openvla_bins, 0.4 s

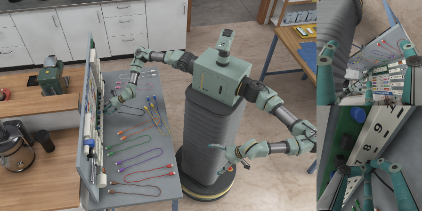R -376 36 1865, -77 50 39, 62 47 63, 5, tips 0 -3 140, 14 3 144, -14 3 145. L 328 270 1363, -37 32 87, -22 88 -42, 142, tips 0 82 147, 71 -41 147, -71 -41 147. Base. Camera 1491, -4 -67 -74

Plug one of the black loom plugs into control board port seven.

128 128 128 128 128 128 44 128 107 135 158 141 146 97 143 146 128 128 128 128 128 128 255 128 128 128 128 128 128 128 128 128 128 128 128
